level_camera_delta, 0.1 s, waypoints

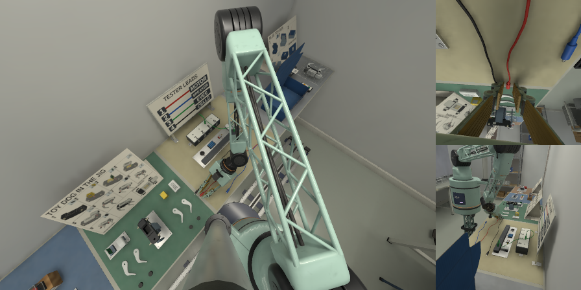R -85 912 93, -55 71 -44, 63 0 -78, 28. Base. Head 42 66. Camera 940, 0 91 41, 100 0 0

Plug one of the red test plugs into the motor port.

R499501500500500500490 B500500500 E499499
